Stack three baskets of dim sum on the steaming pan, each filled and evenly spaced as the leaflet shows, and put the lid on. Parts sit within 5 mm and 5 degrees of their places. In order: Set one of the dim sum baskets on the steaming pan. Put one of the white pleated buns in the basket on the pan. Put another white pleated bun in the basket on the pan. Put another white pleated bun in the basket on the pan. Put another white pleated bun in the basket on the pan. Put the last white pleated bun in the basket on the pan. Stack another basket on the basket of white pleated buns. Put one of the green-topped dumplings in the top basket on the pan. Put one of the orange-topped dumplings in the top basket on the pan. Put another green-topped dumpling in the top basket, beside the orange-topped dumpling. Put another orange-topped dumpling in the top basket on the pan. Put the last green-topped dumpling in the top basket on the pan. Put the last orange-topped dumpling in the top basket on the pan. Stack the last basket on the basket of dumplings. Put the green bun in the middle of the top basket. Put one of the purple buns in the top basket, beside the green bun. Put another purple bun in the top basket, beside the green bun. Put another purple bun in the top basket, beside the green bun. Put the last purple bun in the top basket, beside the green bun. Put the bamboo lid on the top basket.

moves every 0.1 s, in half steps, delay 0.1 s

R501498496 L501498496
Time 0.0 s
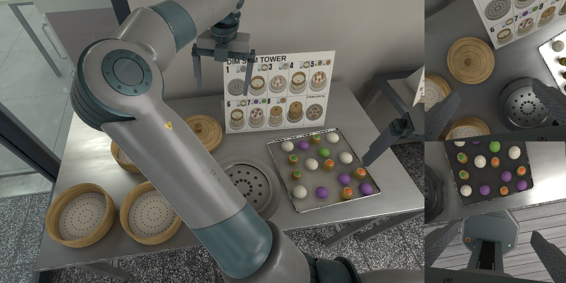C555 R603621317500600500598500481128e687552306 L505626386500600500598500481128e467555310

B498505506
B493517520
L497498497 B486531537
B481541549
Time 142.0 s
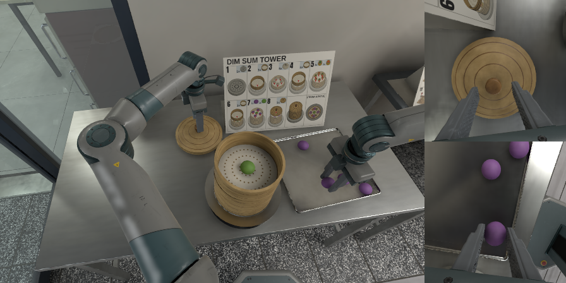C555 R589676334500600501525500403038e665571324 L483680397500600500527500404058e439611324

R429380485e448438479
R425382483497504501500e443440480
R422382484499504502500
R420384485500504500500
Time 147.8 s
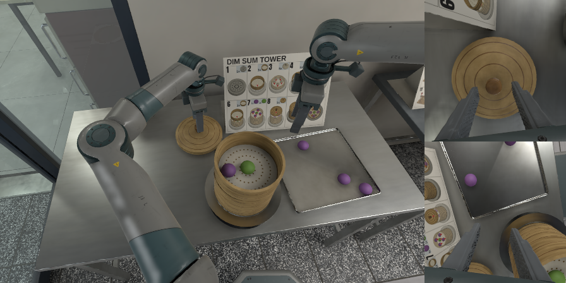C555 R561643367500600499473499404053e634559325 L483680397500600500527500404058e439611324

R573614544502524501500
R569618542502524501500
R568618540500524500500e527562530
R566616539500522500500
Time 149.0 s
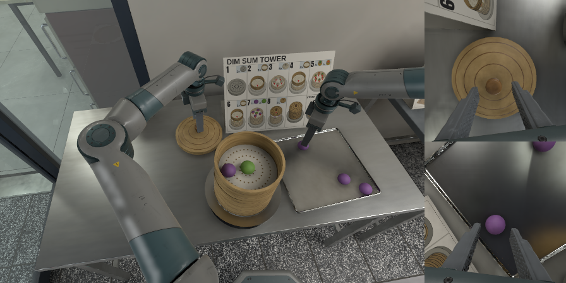C555 R587687384500600500448500415053e649585336 L483680397500600500527500404058e439611324

hold
R501520498
R501540498
R501554498
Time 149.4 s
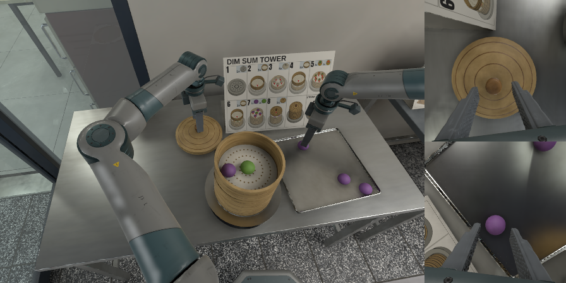C555 R587688384500600500448500415053e649585336 L483680397500600500527500404058e439611324

R503554499500500500497
R501544498e501544513
R501532498500500500497e500536511
R501518498e502526507
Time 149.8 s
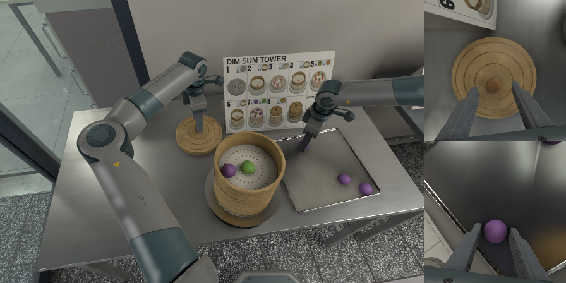C555 R587697384501600500448500415047e648591338 L483680397500600500527500404058e439611324

Re499512504
hold
R501500496502500501497
hold
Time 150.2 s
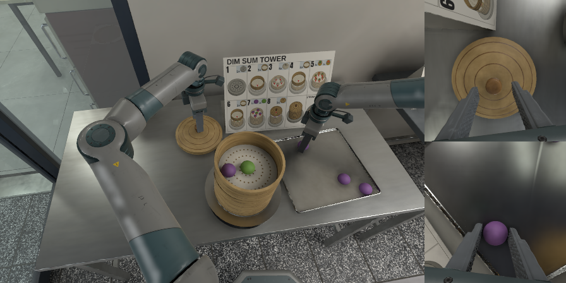C555 R587699384501600500448500415044e649593339 L483680397500600500527500404058e439610324

R503498499500500500497
R503498499
hold
hold
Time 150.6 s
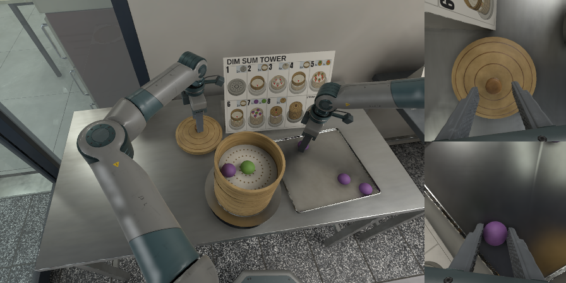C555 R587699384501600500448500415042e649593339 L483680397500600500527500404058e439610324

R501468498500500500497
R501438498502500501496
R500398496502506501508
R497376486499512502500e506434474
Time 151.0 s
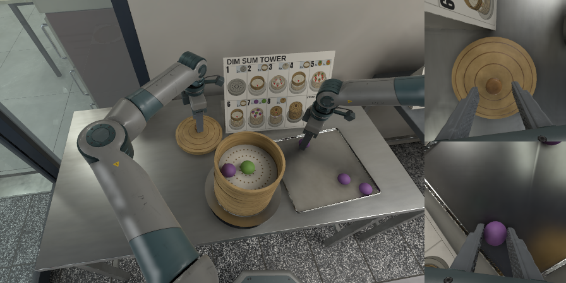C555 R587696384501600500448500415040e649591338 L483680397500600500527500404058e439611324

R491366473499518502508
R486366458498524499500
R479376438498528499500
R471384422498530499500
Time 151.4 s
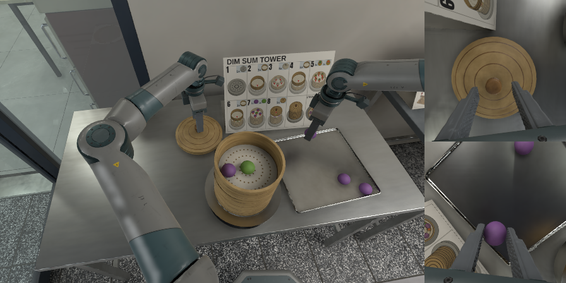C555 R586673380500600501439500421039e651579333 L483680397500600500527500404058e439611324

R463396408500530500500
R455402402500532500500e481418456
R445406405498532499500e468420457
R433408413498534499508e453424460
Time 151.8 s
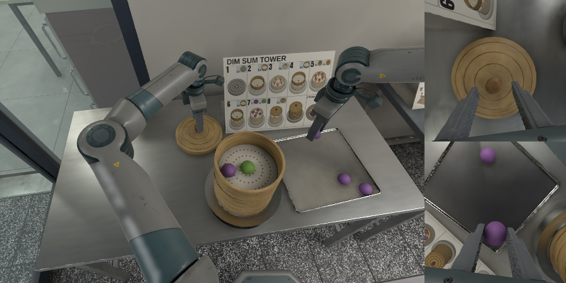C555 R580658368500600501428501431039e651565325 L483680397500600500527500404058e439611324

R423410424498534499500e439434463
R413412433498534499500e428440465
R402416438499534502500e418446468
R396424437499534502500e411450469
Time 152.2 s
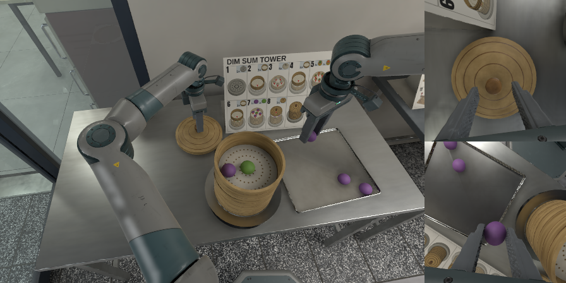C555 R566641354501600500415501448038e642552318 L483680397500600500527500404058e439611324

R392440431499534502500e407454469
R391458422500532500500
R392480414500532500500
R395494407500530500500
